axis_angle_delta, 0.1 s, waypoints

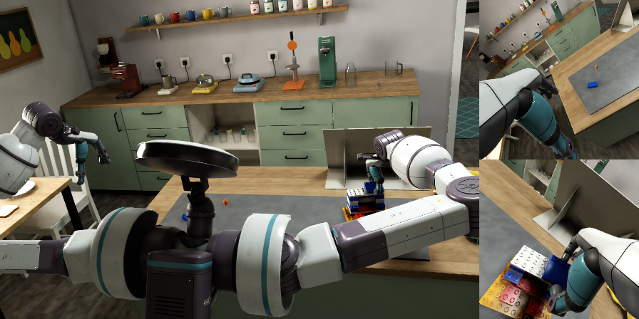R 775 -420 110, -5 1 -100, 97 23 -5, 33, tips 24 21 137, 24 95 139, 9 54 91. L 361 459 395, 0 0 -100, -100 1 0, 119, tips 21 14 152, 30 -130 154, 6 -130 154. Base. Camera -707 -433 962, 85 31 -42, 28 -95 -13

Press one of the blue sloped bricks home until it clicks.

right position: 0.0 0.0 0.6; rotation: -0.17 -0.93 0.33 0.5; gripper: 3.4; thumb: 0.0 0.0 0.0; index: 0.0 0.0 0.0; middle: 0.0 0.1 0.2
left position: 0.0 0.0 0.0; rotation: 0.19 0.37 0.91 0.4; index: 0.0 0.0 0.0; middle: 0.0 0.0 0.0
base: 0.0 0.0 0.0
